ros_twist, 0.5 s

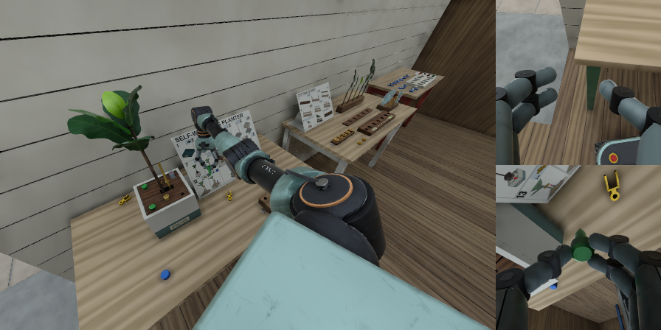R 588 -460 1026, -14 20 -97, -85 -53 1, 14, tips 0 -14 145, 12 18 146, -12 17 146. L 308 242 955, 78 -6 -63, -17 -98 -11, 42, tips 0 30 146, 12 -29 147, -12 -29 146. Base. Head -56 43. Camera 98 -69 1601, 41 -60 -69, -83 -56 0

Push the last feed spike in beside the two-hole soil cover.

right_twist: {linear: {x: 0.044, y: 0.203, z: 0.038}, angular: {x: 0.07, y: 0.04, z: -0.49}}
right_gripper: {position: 0.000}
right_thumb: {thumb_x: 0.000, thumb_y: 0.000, thumb_z: 0.000}
right_index: {index_x: 0.000, index_y: 0.000, index_z: 0.000}
right_middle: {middle_x: 0.000, middle_y: 0.000, middle_z: 0.000}
left_twist: {linear: {x: 0.000, y: 0.000, z: 0.000}, angular: {x: 0.00, y: 0.00, z: 0.00}}
left_gripper: {position: 0.042}
left_thumb: {thumb_x: 0.000, thumb_y: 0.000, thumb_z: 0.000}
left_index: {index_x: 0.000, index_y: 0.000, index_z: 0.000}
left_middle: {middle_x: 0.000, middle_y: 0.000, middle_z: 0.000}
cmd_vel: {linear: {x: 0.000, y: 0.000}, angular: {z: 0.000}}
head: {pan: 0.00, tilt: 0.00}
